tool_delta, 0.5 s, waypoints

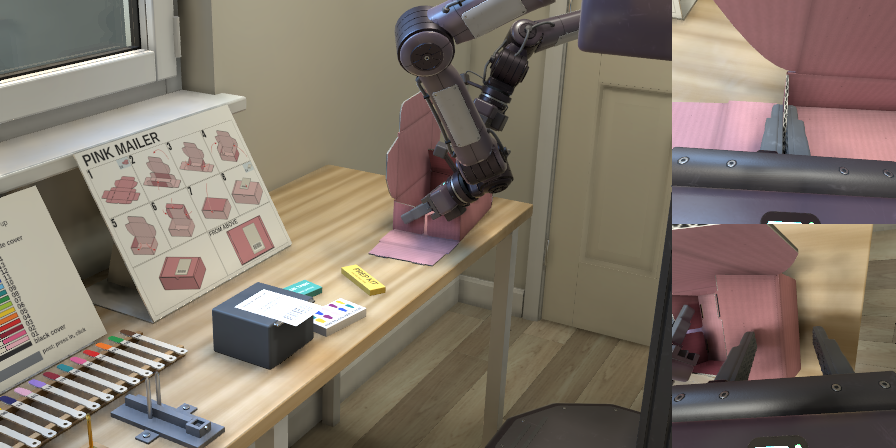R 290 602 1985, -42 90 -16, 40 34 85, 59. L 154 676 1794, -71 59 38, 46 -1 89, 2. Base. Camera 713, 0 36 93, 100 -1 0

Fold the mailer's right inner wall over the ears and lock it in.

R489489537470505489513 L495501503500500502498 B500500500
